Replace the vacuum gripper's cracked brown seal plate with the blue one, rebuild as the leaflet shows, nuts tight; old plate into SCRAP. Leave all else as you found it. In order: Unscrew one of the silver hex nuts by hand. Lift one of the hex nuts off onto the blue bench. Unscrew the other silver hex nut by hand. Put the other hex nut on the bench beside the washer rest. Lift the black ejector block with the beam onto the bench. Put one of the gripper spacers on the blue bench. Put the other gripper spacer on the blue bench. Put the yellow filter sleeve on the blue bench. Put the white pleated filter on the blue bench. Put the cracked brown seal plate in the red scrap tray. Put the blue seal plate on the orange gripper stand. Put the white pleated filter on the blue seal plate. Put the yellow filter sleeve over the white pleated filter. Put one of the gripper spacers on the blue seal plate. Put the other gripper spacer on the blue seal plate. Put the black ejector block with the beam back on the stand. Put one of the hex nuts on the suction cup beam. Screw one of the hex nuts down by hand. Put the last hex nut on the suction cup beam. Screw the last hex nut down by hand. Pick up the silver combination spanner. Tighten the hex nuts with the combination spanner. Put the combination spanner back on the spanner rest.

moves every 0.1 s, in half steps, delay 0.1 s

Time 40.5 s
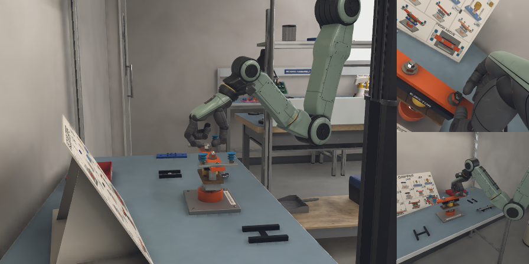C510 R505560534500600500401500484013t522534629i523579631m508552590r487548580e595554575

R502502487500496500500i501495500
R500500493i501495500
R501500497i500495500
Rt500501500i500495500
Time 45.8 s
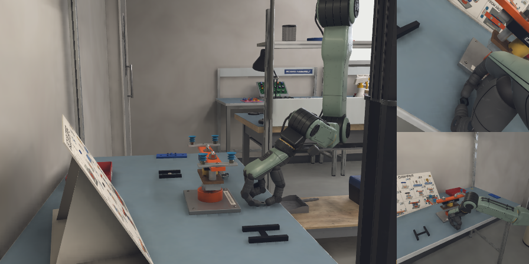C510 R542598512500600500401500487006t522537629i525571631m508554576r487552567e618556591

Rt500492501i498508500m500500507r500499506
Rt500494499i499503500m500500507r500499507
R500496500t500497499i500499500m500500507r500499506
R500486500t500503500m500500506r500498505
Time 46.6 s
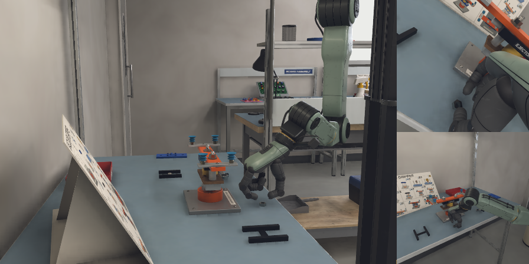C510 R543591512499600500401499487015t522531629i523578630m508553589r487548579e618556590

R495400499
R488398500t500499499
R470404501t500501498i500496499m500500499r500500499
R448416502t500499500i500499500m500500501r500500501
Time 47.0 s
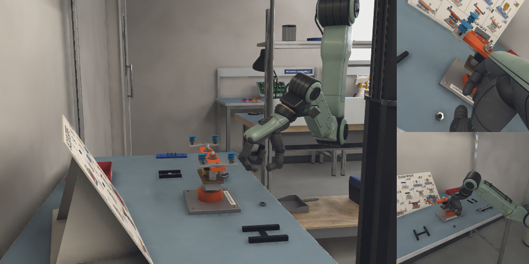C510 R541570512499600500401499487011t522535629i523577630m508553589r487548579e613556582

R428432502m500500501
R411452502t500503500i500498500m500500499r500500499
R405466504t500501500i500501500m499500500r500501500
R408476504i500499500m499500500r500501500
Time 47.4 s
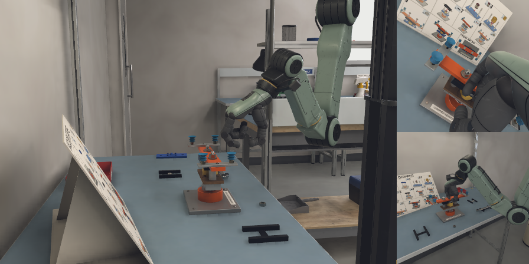C510 R527555512500600500401500487010t522535629i524575630m508552589r487548580e600554569

R424490504t500500501i500502501m500500501r500500501
R444510502
R464526502t500501500i500501500
R482538501
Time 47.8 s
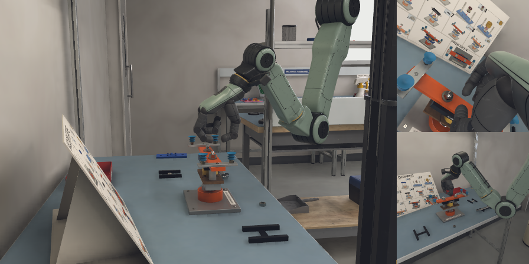C510 R510553513501600500401501487009t522536629i524576631m508552589r487549580e589551564

R496540500
R500530500
R500518500
R500508500
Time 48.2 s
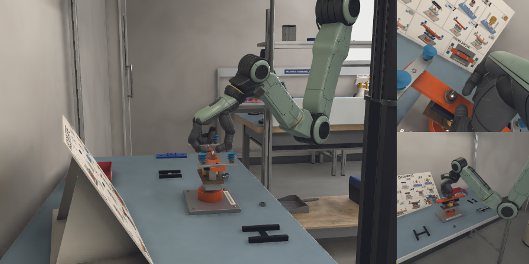C510 R507560513500600500401500487009t522536629i524576630m508552590r487549580e591552566

hold
hold
hold
R514500488
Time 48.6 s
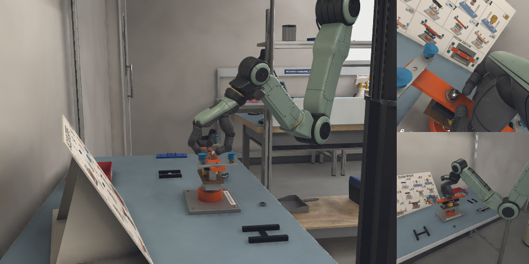C510 R507561513500600500401500487009t522536629i524576630m508552590r487549580e592552567

R524498473
R516498459
R502500451499500498500
R488502463i501495499
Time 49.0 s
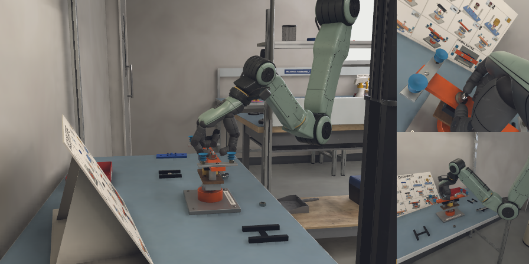C510 R510561507499600500401499488010t522536629i523580631m508552590r487549580e592552565

R477500488
R475498521i500499500
R482500545
R499500547
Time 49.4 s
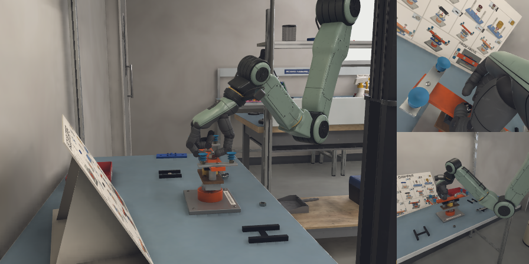C510 R506561506500600500401500487009t526536629i524576631m508552590r487549580e589550562

R512502544t495502499
R521502516t497502499
R525502483t499501500
R517500458
